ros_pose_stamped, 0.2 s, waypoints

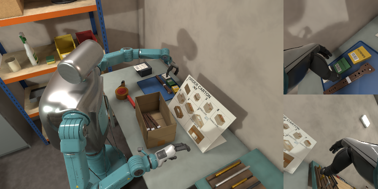R 549 -278 1010, 76 22 -61, 59 13 80, 70, tips 15 4 125, 21 89 125, 4 90 125. L 629 471 894, -14 -7 -99, -88 -44 16, 70, tips 15 -4 124, 21 -89 125, 4 -90 125. Base. Camera 369 -682 1795, 1 72 -70, 100 -3 -2
right_pose: {position: {x: 0.5494, y: -0.2781, z: 1.0103}, orientation: {x: 0.553, y: 0.705, z: 0.361, w: 0.259}}
right_gripper: {position: 0.0705}
right_thumb: {thumb_x: 0.0152, thumb_y: 0.0041, thumb_z: 0.1245}
right_index: {index_x: 0.0212, index_y: 0.0895, index_z: 0.1250}
right_middle: {middle_x: 0.0043, middle_y: 0.0897, middle_z: 0.1250}
left_pose: {position: {x: 0.6293, y: 0.4712, z: 0.8936}, orientation: {x: 0.848, y: -0.524, z: -0.044, w: 0.066}}
left_gripper: {position: 0.0703}
left_thumb: {thumb_x: 0.0152, thumb_y: -0.0042, thumb_z: 0.1243}
left_index: {index_x: 0.0211, index_y: -0.0894, index_z: 0.1251}
left_middle: {middle_x: 0.0038, middle_y: -0.0895, middle_z: 0.1249}
base: {forward: 0.0000, left: 0.0000, turn_left: 0.000}

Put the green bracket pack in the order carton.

right_pose: {position: {x: 0.5494, y: -0.2781, z: 1.0104}, orientation: {x: 0.552, y: 0.705, z: 0.362, w: 0.259}}
right_gripper: {position: 0.0707}
right_index: {index_x: 0.0212, index_y: 0.0893, index_z: 0.1250}
right_middle: {middle_x: 0.0043, middle_y: 0.0904, middle_z: 0.1257}
left_pose: {position: {x: 0.6320, y: 0.4723, z: 0.8566}, orientation: {x: 0.843, y: -0.532, z: -0.040, w: 0.065}}
left_gripper: {position: 0.0698}
left_thumb: {thumb_x: 0.0152, thumb_y: -0.0046, thumb_z: 0.1242}
left_index: {index_x: 0.0211, index_y: -0.0896, index_z: 0.1251}
left_middle: {middle_x: 0.0038, middle_y: -0.0897, middle_z: 0.1249}
